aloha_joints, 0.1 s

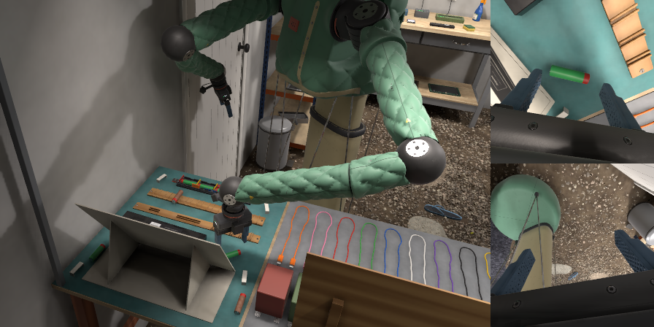R joints 83 -17 146 138 -50 -50 -121, 226 -394 86, -29 0 -96, -18 -98 6, 110. L joints 56 60 -88 105 65 -68 -46, 649 373 58, 0 0 -100, -100 9 0, 80. Torso joints 917. Base. Camera 1153 1152 1004, -47 -68 -57, -84 53 6
[0.970, 1.053, -1.540, 1.833, 1.131, -1.181, -0.796, 0.73, 1.449, -0.294, 2.553, 2.414, -0.875, -0.875, -2.107, 1.00, 0.917, 0.000, 0.000, 0.000]

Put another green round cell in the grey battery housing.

[0.975, 1.054, -1.544, 1.827, 1.129, -1.183, -0.838, 0.73, 1.449, -0.294, 2.552, 2.413, -0.875, -0.875, -2.107, 1.00, 0.917, 0.000, 0.000, 0.000]
